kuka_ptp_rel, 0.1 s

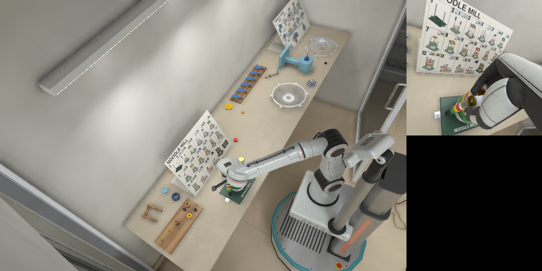R joints -45 4 96 -66 94 62, 511 267 198, -1 -1 -100, 78 -62 0, 20, tips 18 37 176, 22 93 178, 10 63 94, -14 60 83, -31 59 76. Torso joints 408. Base. Camera 88 814 1527, 41 -44 -80, -85 -50 -16

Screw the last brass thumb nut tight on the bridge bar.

GRIP(17.8)
SET_middle({middle_x 0.8, middle_y -2.8, middle_z 3.0})
SET_little({little_x -0.7, little_y 1.0, little_z 2.5})
